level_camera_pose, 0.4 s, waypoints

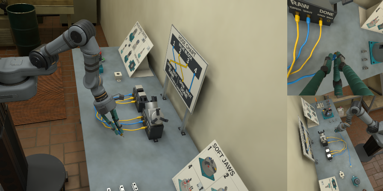R -26 925 822, 47 84 -26, 75 -54 -39, 16. Base. Camera 1025, 7 63 77, 99 -11 0
R494731456547584474575446461016 B500500500

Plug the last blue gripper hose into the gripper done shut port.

R509734460569573498573431498000
